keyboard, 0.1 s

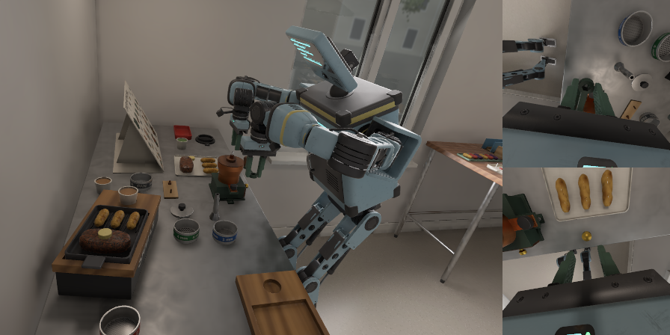R 16 515 1292, 0 100 0, -34 0 94, 42. L 85 471 960, -1 100 0, -96 -1 -28, 29. Base. Camera 637, 7 43 90, 99 -16 0

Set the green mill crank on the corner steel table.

L> d5 f21 s9 x28
